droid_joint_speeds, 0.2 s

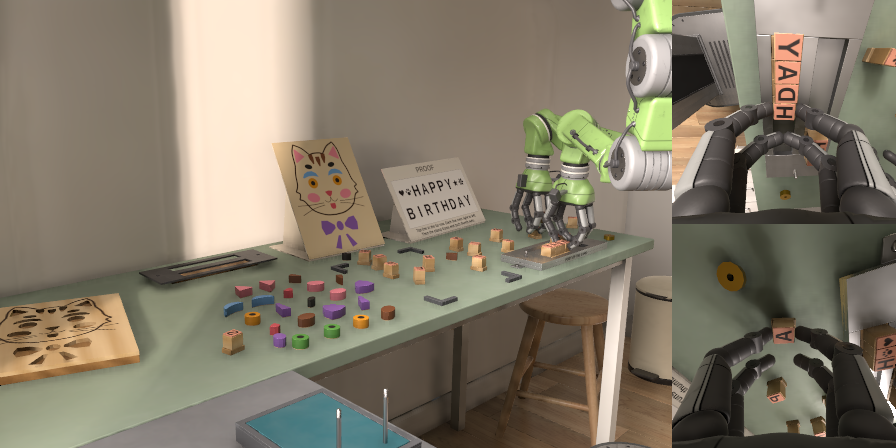R joints -8 -8 17 96 139 127 -12, 425 -132 791, 3 7 -100, -91 40 0, 22, tips 18 -19 147, 18 19 147, -18 19 146, -18 -19 147. L joints -48 -28 34 97 140 120 -1, 283 -28 799, 6 -8 -100, 99 -13 7, 20, tips 18 18 146, 18 -18 146, -18 -6 142, -18 6 142. Torso joints 745. Base. Camera -296 1433 1170, 65 -73 -22, -75 -66 0

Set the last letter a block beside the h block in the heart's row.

[0.00, 0.01, 0.00, -0.01, 0.00, 0.00, 0.00, 0.96, 0.000, 0.022, -0.021, 0.000, -0.049, -0.033, 0.000, -0.043, -0.027, 0.000, 0.045, -0.032, -0.05, -0.02, -0.03, 0.04, 0.00, -0.10, 0.09, 0.83, 0.000, 0.008, 0.000, 0.000, -0.012, 0.001, 0.000, -0.007, 0.002, 0.000, 0.012, 0.001, 0.000, 0.000, 0.000, 0.00]
